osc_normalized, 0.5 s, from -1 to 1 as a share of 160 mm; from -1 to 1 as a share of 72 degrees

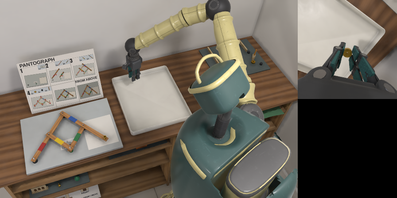R 765 -166 117, -1 0 -100, 99 -13 -1, 23. Base. Camera -263 615 1497, 47 -41 -78, -65 -76 1

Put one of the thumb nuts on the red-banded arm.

[0.002, 0.005, 0.002, 0.002, -0.005, 0.007, 0.75, 0.000, 0.000, 0.247]
